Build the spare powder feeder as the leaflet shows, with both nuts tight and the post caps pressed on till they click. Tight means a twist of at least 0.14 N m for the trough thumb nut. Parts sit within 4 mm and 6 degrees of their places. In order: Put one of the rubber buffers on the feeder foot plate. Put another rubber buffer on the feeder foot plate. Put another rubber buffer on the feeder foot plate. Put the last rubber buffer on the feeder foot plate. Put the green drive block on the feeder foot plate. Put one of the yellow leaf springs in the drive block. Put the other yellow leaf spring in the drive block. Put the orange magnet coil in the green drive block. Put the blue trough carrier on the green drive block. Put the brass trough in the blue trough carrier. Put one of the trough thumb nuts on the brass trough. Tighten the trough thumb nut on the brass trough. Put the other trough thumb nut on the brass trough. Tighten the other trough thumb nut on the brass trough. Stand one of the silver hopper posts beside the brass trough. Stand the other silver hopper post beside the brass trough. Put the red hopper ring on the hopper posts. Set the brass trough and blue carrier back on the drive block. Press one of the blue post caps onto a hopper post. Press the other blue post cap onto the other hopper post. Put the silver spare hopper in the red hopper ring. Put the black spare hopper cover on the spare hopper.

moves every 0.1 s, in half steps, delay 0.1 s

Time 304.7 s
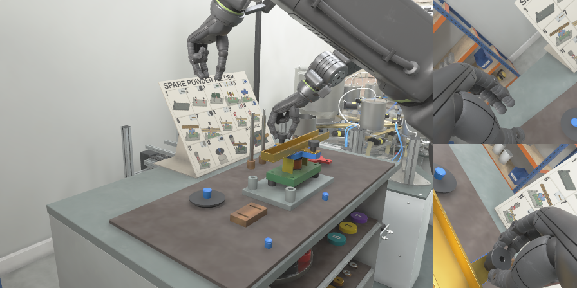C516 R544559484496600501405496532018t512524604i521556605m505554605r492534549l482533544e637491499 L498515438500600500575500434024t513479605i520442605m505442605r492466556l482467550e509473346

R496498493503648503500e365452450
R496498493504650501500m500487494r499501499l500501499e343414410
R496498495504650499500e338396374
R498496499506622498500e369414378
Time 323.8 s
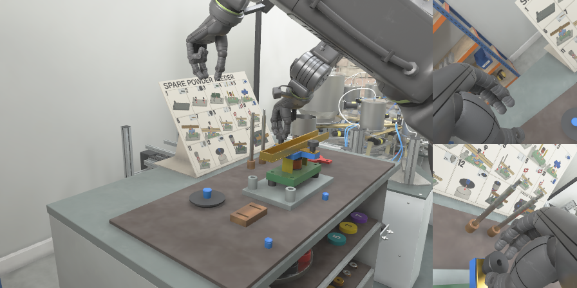C516 R543558483498600505454495589028t513519604i521560605m504559605r492534548l482534544e618478489 L498515438500600500575500434024t513479605i520442605m505442605r492466556l482467550e509473346

R506498507501352504500t500499500r500500506l500499502
R506498507501362504500i499500500l500500502
R503498503501374504500l501499503
R499496502499386504500r500500502e539546518
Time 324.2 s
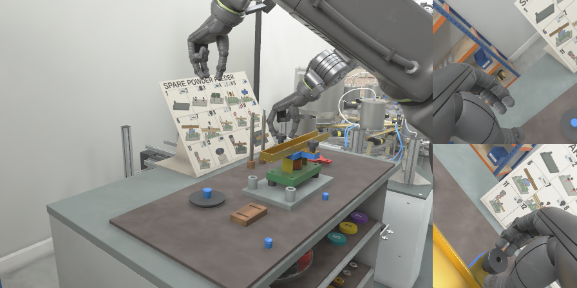C516 R544558484497600502407496536031t513517604i520561605m505561605r492534554l481534547e635489498 L498515438500600500575500434024t513479605i520442605m505442605r492466556l482467550e509473346

R497494503497390505500l501499502e526586526
R497496503497390505500t500501500l500500501e506612527
R499498504497382503500
R501498502497370503500
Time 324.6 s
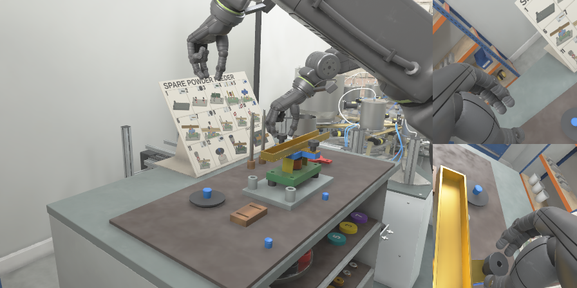C516 R544558484496600500406496467031t513517604i520561605m505561605r492534556l482533550e639503502 L498515438500600500575500434024t513479605i520442605m505442605r492466556l482467550e509473346

R499500498494358502500e409564495
R498502494494350502500e380536481
R498504494494372502500e384506473
R498500494496418501500
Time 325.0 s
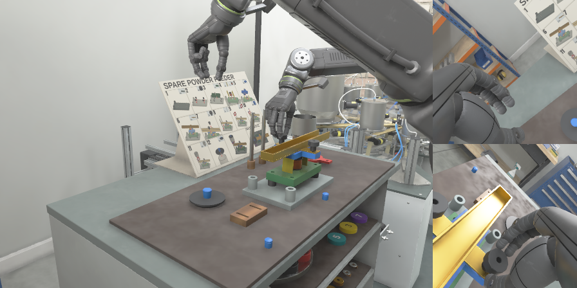C516 R544558485498600496457495410031t513518604i520561605m505561605r492534556l482533550e623511501 L498515438500600500575500434024t513479605i520442605m505442605r492466556l482467550e509473346

R499498496498462501500
hold
hold
hold
